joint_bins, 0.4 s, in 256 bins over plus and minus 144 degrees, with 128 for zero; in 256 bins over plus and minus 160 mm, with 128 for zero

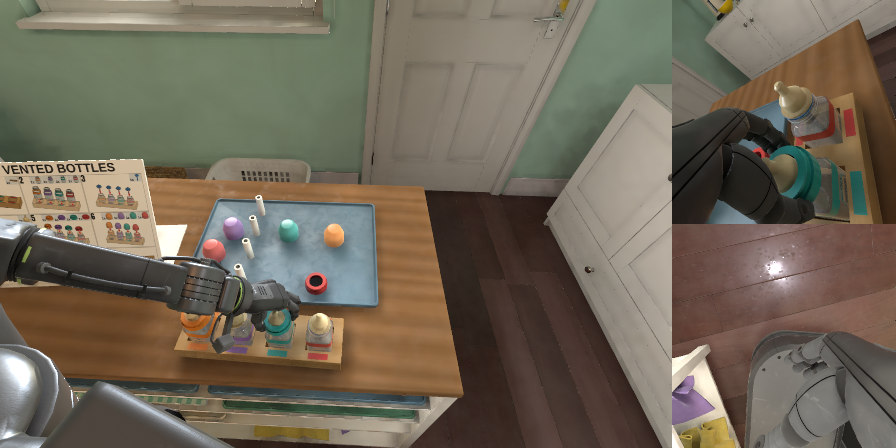R joints 0 27 -73 35 -27 11 -128, 181 -242 505, 47 69 -56, -40 -40 -83, 81, tips 13 -10 103, 18 89 104, 3 90 105, -11 90 102, -24 88 86. L joints 75 78 -124 127 22 -24 47, 349 244 868, 0 0 -100, -77 64 0, 47, tips 13 -10 105, 20 -69 105, 6 -69 105, -9 -36 47, -18 -35 42. Torso joints 800. Base. Head 22 48. Camera 124 30 1468, 62 25 -74, 38 -93 0

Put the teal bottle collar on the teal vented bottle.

128 128 128 128 128 128 128 255 128 128 128 128 128 128 128 128 128 128 128 128 128 128 128 124 128 132 128 129 128 126 100 128 128 128 128 128 128 128 128 128 128 128 128 128 128 128 128 128 128 128 128 128
